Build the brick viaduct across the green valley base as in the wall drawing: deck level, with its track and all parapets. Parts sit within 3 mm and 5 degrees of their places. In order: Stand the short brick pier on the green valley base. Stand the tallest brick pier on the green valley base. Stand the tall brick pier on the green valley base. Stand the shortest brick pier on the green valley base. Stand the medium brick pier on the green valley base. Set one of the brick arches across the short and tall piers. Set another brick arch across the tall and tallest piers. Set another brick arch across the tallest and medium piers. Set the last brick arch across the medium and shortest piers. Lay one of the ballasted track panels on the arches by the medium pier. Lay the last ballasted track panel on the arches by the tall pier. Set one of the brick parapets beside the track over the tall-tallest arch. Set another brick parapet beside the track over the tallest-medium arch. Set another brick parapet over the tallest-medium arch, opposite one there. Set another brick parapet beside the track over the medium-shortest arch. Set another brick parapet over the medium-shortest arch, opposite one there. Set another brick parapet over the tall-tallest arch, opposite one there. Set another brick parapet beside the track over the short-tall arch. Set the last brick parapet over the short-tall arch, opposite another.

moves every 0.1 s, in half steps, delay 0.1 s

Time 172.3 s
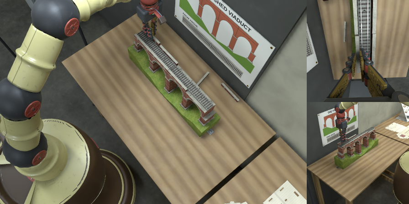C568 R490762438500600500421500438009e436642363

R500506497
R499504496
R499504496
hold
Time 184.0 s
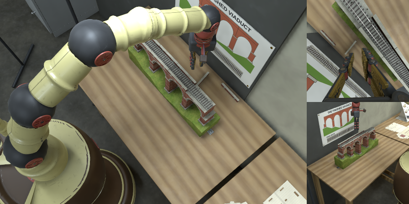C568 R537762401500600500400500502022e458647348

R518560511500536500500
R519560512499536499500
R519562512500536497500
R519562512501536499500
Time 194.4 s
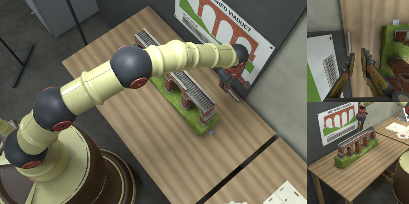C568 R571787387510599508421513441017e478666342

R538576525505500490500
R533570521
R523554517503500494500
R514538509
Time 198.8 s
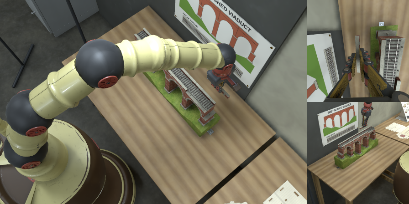C568 R557764377516598512422520440009e463646334

R430452456498498504500
R423472451
R427494453
R440510460
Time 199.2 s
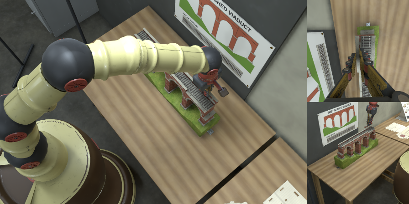C568 R542756367515598512422519440009e449634327

R459522473
R478522485
R489512494
hold
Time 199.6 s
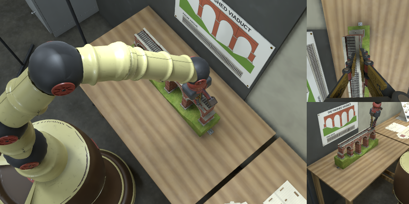C568 R534761362514598511422518440009e445632324

hold
hold
R496506501
R493514504
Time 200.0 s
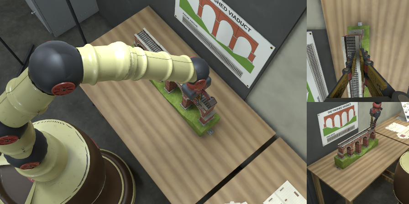C568 R534760362514598511422518440009e444632324

R493516504
R496510501
R497506500
R499504499
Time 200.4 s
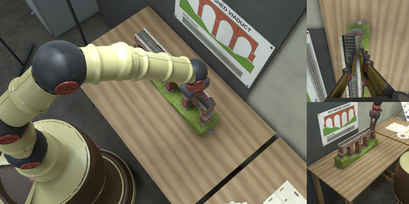C568 R534764363514598511422518440009e445633325

R499502499
R497502500
hold
hold
hold
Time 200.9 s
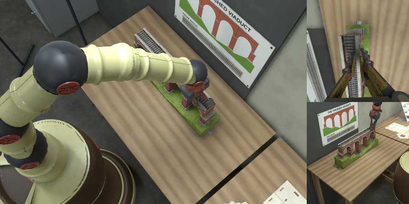C568 R534765363514598511422518440009e446633325

R497498497500500500510
R497498497500500500508
hold
R497498500
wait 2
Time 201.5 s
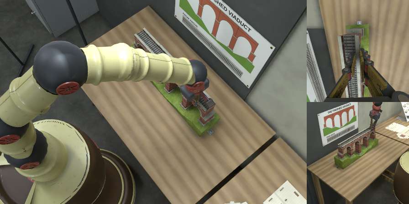C568 R533765363514598511422518440013e446633325

hold
hold
R499490499
R496476498
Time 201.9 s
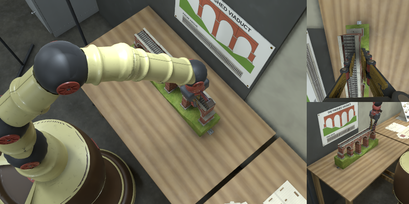C568 R533765363514598511422518440017e446633325

R488462492499500501540
R475450482496500504540
R463448471494500508540
R452448462492498510540
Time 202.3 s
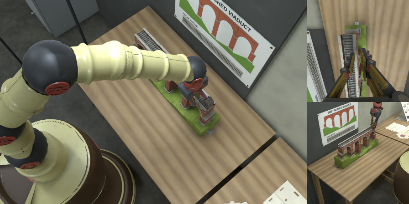C568 R530757360512599509422515439017e442630323

R445454458490498512540
R443458458491500514540
R451466464492500512536
R464472473492500510500
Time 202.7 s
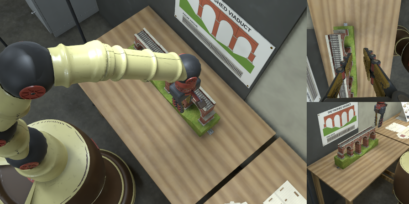C568 R519748351504600503421505438037e433625319

R478484482
R490492492
hold
hold
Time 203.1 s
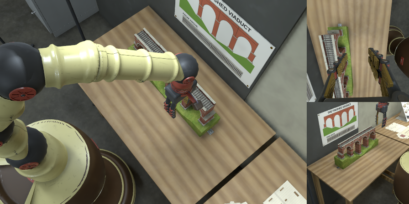C568 R515745348501600501421501438060e430623317

hold
hold
hold
hold
